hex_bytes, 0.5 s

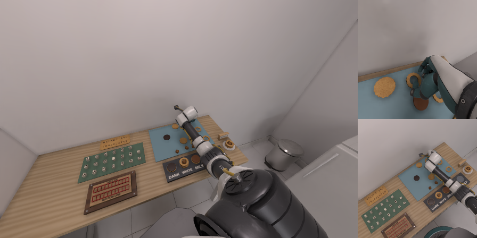R 60 622 688, -22 97 10, 42 0 91, 17, tips 17 24 106, 17 70 108, 6 43 74, -10 40 66, -21 39 60. Base. Camera 661, 0 65 76, 100 -1 0

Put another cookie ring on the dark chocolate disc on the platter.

7A77F59377FC80181C9B07E574F8747EC8AE861800800800800800800800800800800800800
